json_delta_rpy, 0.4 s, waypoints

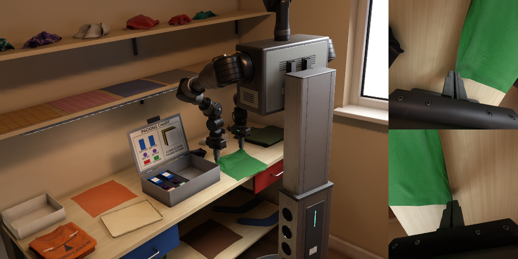R 514 -122 835, 0 0 -100, 97 24 0, 2. L 464 85 836, 0 0 -100, -97 -24 0, 2. Base. Camera -1119 1072 1746, 82 -44 -36, -50 -86 -7

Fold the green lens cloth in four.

{"right": {"position": {"x": 47.0, "y": 11.5, "z": -2.5}, "rotation": {"roll": 0.0, "pitch": -0.3, "yaw": 0.0}, "grip": 0.00}, "left": {"position": {"x": 47.1, "y": 12.4, "z": -2.4}, "rotation": {"roll": 0.0, "pitch": -0.1, "yaw": 0.1}}}
